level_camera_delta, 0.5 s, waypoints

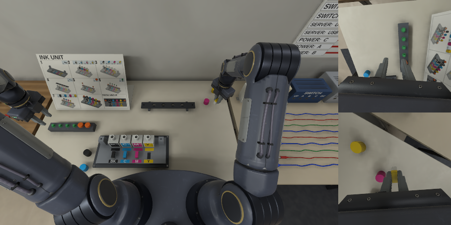R 265 678 515, 0 100 0, 53 0 -85, 13. L -527 570 333, 0 100 0, 17 0 99, 32. Base. Head 0 57. Camera 1544, 0 84 54, 100 0 0

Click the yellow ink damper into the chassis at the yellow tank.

R347450375500451500487 L499500500 B500500500
